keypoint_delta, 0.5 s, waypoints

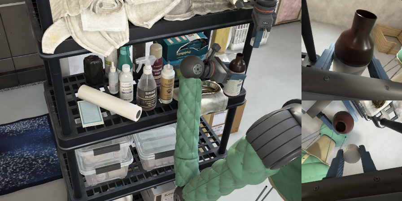R 403 681 1100, 0 100 0, 6 0 100, 32. L 363 811 1090, 91 28 30, 31 0 -95, 62. Camera 1085, 2 67 75, 100 -3 0

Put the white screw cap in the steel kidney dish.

R513571533459499544473490522 L332531439479499599437498555
